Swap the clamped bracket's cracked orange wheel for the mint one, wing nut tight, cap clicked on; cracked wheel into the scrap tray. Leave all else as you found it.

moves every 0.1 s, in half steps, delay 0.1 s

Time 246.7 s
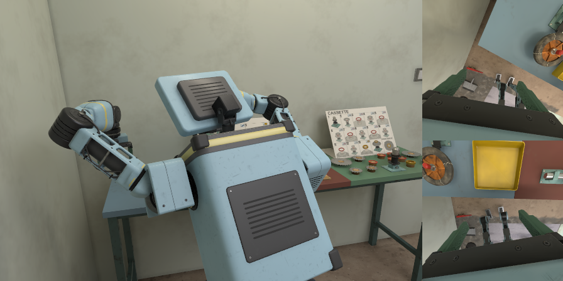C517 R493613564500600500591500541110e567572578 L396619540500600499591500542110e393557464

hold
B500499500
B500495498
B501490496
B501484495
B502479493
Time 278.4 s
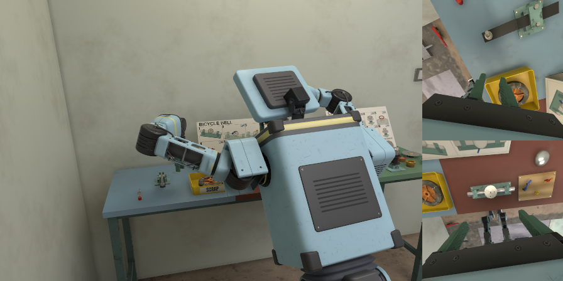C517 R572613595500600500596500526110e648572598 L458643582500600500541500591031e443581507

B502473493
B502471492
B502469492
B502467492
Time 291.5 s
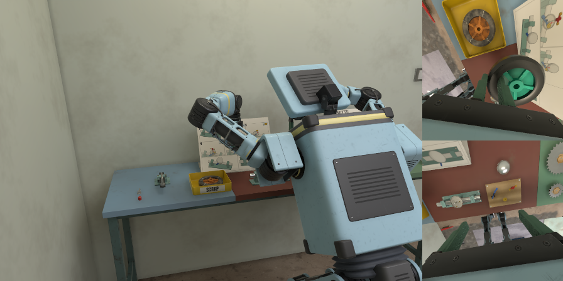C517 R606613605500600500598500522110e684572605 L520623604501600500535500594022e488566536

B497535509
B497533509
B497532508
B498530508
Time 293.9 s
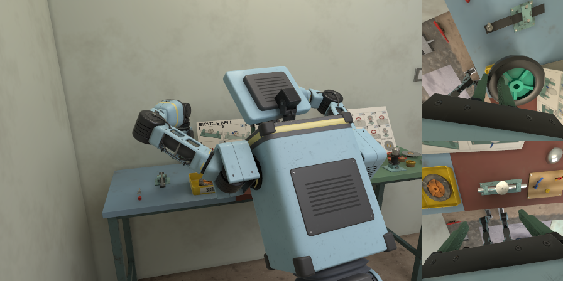C517 R560613590500600500596500529110e635572595 L461627580501600500539500592022e440570507

L401524481500528503500
L399524480499528502500
L402524482499526502500e480536476
L413524485500522503500
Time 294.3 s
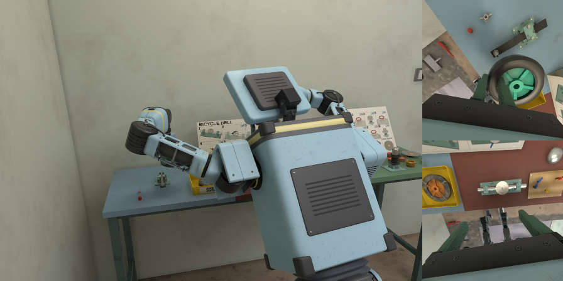C517 R560613590500600500596500529110e635572595 L439632576501600500557500582022e434577500

L429522486502520501500
L455524490500512500500
L477528494500506500500
L493518500
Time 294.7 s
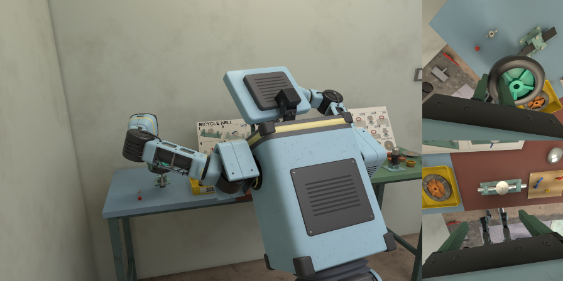C517 R560613590500600500596500529110e635572595 L426639573500600500567500575022e432583496

hold
hold
hold
hold
Le506482502
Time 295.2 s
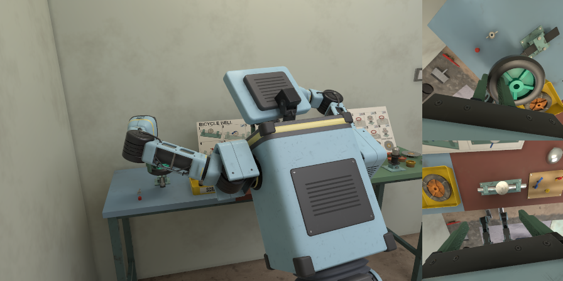C517 R560613590500600500596500529110e635572595 L426639573500600500567500574022e431584496

Le510470503
Le512468504
L500500500e513470506
Le515466506
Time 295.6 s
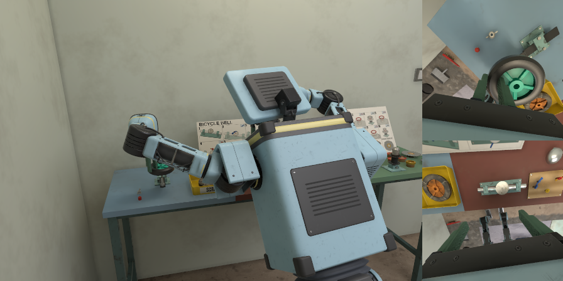C517 R560613590500600500596500529110e635572595 L426639573500600500567500574022e433579497

hold
hold
hold
L500514500
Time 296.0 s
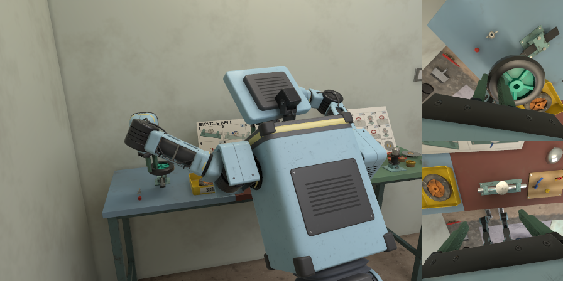C517 R560613590500600500596500529110e635572595 L426639573500600500567500574022e435574498

L500530500
L500536500
L500534500
L500526500
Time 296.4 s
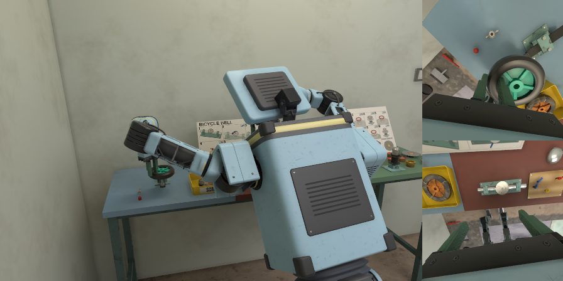C517 R560613590500600500596500529110e635572595 L426645573500600500567500574022e435576498

L501520498
L500510500
hold
hold
